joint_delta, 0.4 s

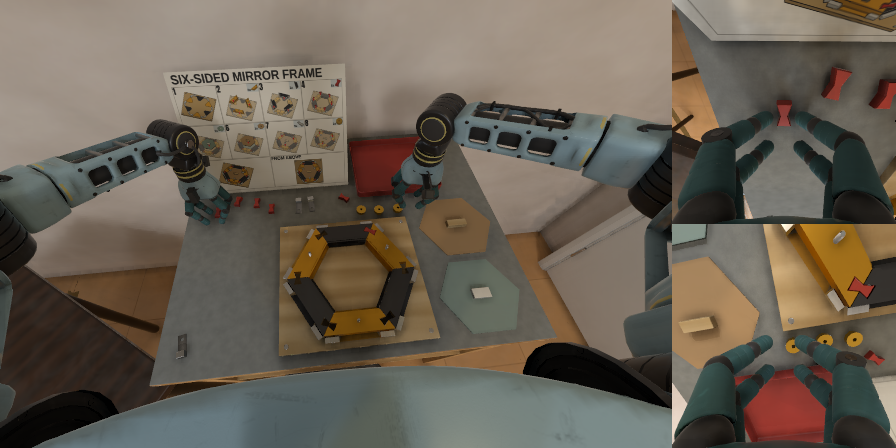R joints 88 48 -103 95 87 -76 -34, 496 -223 80, 0 0 -100, 15 99 0, 22, tips 19 -19 131, 19 19 131, -19 19 131, -19 -19 131. L joints 79 40 -99 69 -88 78 -61, 528 275 24, -14 0 -99, 0 -100 0, 22, tips 19 19 131, 19 -19 131, -19 -19 131, -19 19 131. Torso joints 752. Base. Head -5 58. Camera 123 -6 587, 53 -5 -85, -9 -100 0

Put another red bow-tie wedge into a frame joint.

R500500500499500500500501t500500500i500501500m500500500r500500500 L492495499490498492497485t500492500i500509500m500509500r500492500 B500500500
